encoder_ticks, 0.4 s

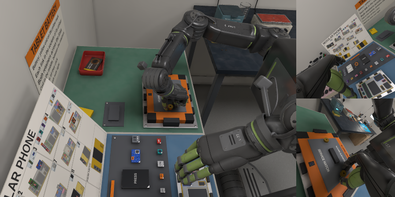R joints 99 8 -103 73 122 -113 -146, 423 -60 43, 0 0 -100, -85 -53 0, 26, tips 15 26 124, 24 67 126, 6 67 125, -10 40 66, -22 40 59. L joints 114 70 -72 118 88 -96 48, 409 296 248, 0 0 -100, -100 0 0, 96, tips 15 12 123, 21 -106 124, 4 -106 125, -13 -107 122, -28 -104 102. Torso joints 337. Base. Camera 575 534 710, -7 -68 -73, -100 3 7
3173,2140,874,2881,3434,767,383,26,15,26,124,24,67,126,6,67,125,-10,40,66,-22,40,59,3339,2844,1225,3394,3053,951,2589,96,15,12,123,21,-106,124,4,-106,125,-13,-107,122,-28,-104,102,337,0,0,2048

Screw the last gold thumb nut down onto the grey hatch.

3172,2139,875,2877,3436,766,388,16,15,31,124,23,61,126,6,63,126,-10,40,65,-22,40,59,3339,2845,1225,3394,3053,951,2588,96,15,12,123,21,-106,124,4,-106,125,-13,-107,122,-28,-104,102,337,0,0,2048
